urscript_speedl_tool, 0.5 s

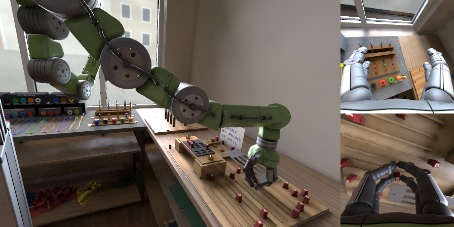R 339 386 489, 0 100 0, -63 0 78, 0, tips 18 -7 147, 18 8 147, -18 13 147, -18 -14 146. L -396 73 1200, 10 62 78, 96 -26 8, 126, tips 18 74 147, 18 -74 147, -18 -74 147, -18 74 147. Base. Camera 425, 1 27 96, 100 -5 0

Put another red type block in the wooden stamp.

speedl(in_tool([0.017, 0.052, -0.124, 0.00, 0.00, -0.28]), a=5) # right
rq_move(255) # right
set_thumb([0.000, 0.003, -0.004]) # right
set_index([0.000, -0.009, -0.005]) # right
set_middle([0.000, -0.017, -0.006]) # right
set_ring([0.000, 0.013, -0.004]) # right
speedl(in_tool([0.000, 0.001, 0.000, 0.00, 0.00, 0.00]), a=5) # left
rq_move(0) # left
set_thumb([0.000, 0.000, 0.000]) # left
set_index([0.000, 0.000, 0.000]) # left
set_middle([0.000, 0.000, 0.000]) # left
set_ring([0.000, 0.000, 0.000]) # left
set_base([0.000, 0.000, 0.000])
